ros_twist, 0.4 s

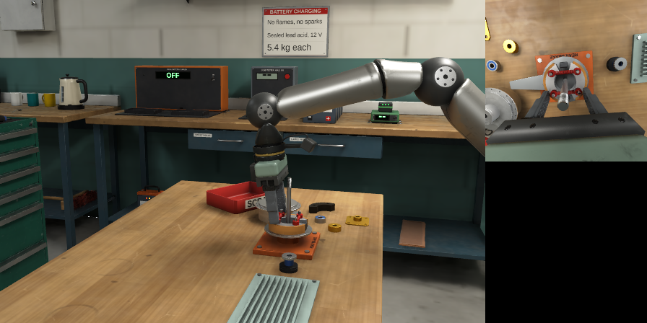R 624 72 72, -14 0 -99, 0 100 0, 66. Camera 418 1104 406, 26 -94 -21, -96 -27 0

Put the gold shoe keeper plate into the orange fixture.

twist: {linear: {x: 0.000, y: 0.000, z: 0.023}, angular: {x: 0.00, y: 0.00, z: 0.00}}
gripper: {position: 0.074}
